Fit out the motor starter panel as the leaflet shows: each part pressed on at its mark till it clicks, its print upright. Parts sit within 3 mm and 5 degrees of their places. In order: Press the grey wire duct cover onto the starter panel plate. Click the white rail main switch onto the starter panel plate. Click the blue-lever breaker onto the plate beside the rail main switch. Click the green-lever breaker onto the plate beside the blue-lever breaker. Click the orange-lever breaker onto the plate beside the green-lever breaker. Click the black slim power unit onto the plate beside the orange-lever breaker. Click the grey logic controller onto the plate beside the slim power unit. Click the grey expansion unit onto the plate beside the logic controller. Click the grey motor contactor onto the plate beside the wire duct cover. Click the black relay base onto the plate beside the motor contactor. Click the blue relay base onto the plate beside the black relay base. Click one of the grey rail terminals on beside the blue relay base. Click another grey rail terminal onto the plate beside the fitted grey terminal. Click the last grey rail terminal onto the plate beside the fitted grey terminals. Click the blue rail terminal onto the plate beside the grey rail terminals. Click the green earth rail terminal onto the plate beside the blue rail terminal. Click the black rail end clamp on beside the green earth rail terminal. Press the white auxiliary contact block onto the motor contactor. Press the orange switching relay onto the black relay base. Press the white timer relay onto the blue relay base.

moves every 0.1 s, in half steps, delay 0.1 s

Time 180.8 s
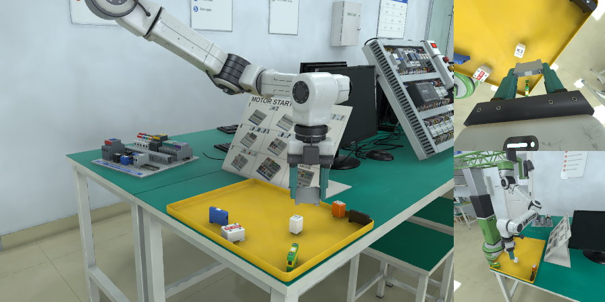C516 R537575441501600500600499491053e499516515

R410496597500478503500e422520596
R410506597500476503500e412520593
R412510596500476503500
R412512596502478501500
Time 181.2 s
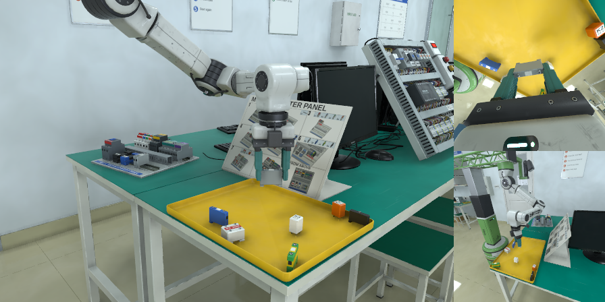C516 R519575461501600499600499507053e480520535

R410512597502478501500
R410512597502476501500
R412512596500476503500
R412512596500476503500
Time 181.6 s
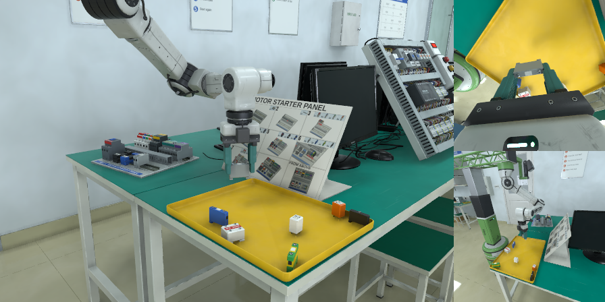C516 R503577478501600500598499522053e455520550

R410512597500478503500
R410512597500478500500
R412512596500476500500
R413510594500476503500
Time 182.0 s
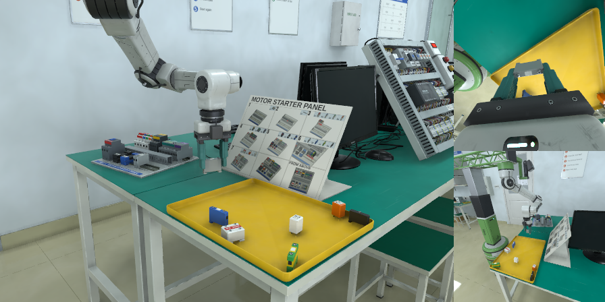C516 R482580501501600500592499540053e424511560

R413510594500478503500
R412510596500478500500
R412510596500476500500
R415510595500476500500
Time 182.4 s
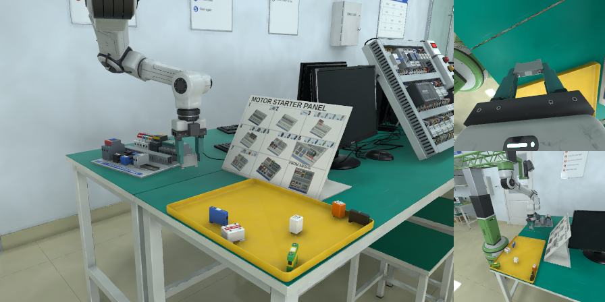C516 R463582521500600500584500555053e394497559

R415512595500478500500
R413512594500478500500
R413512594500478500500
R416512594500478500500
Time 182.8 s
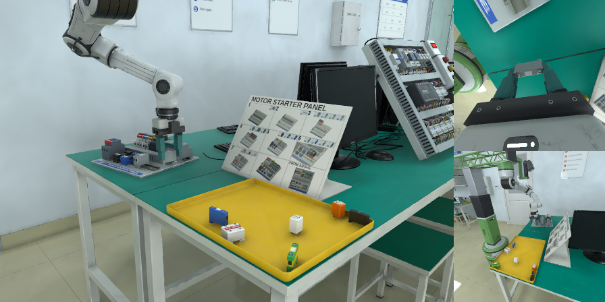C516 R445585541500600500573500568053e375483552

R421514588502480501500
R430516577502482501500
R442520564500484500500
R454520550500488500500
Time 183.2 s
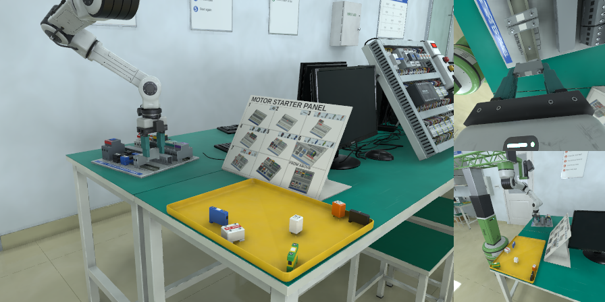C516 R431588556500600500565500576053e366478546

R471520530501492498500
R487518515
R496512505
hold
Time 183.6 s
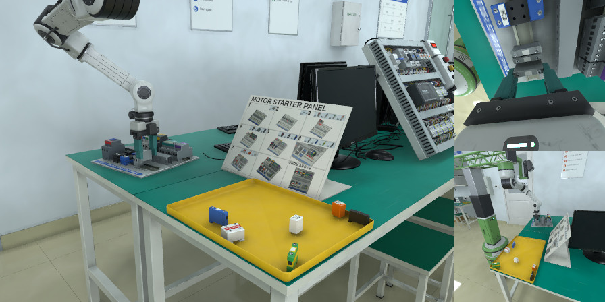C516 R426592562501600500561500579053e365480544

hold
R501498498
hold
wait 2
R497504503499498502500e498510496
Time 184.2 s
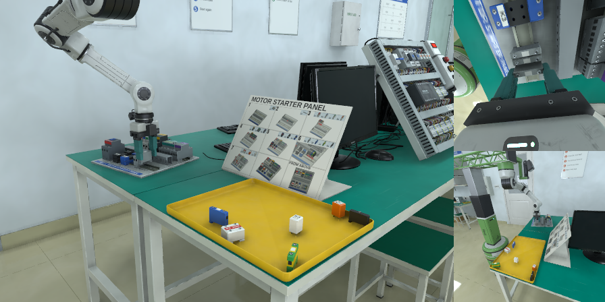C516 R426592561501600500561499579053e365480544

R496508505e496524489
R497512503e493526486
R499514502502500501500e495526488
R500518500
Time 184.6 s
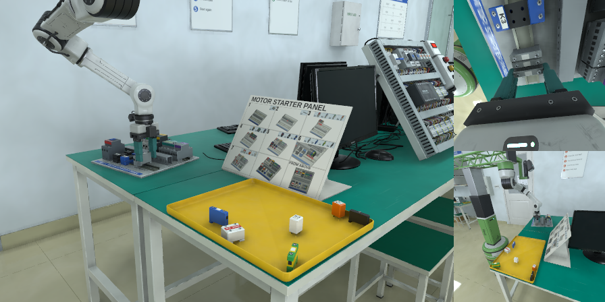C516 R425595562500600500560500580053e364485541

R500518500
R501516498
R501518498
hold
hold
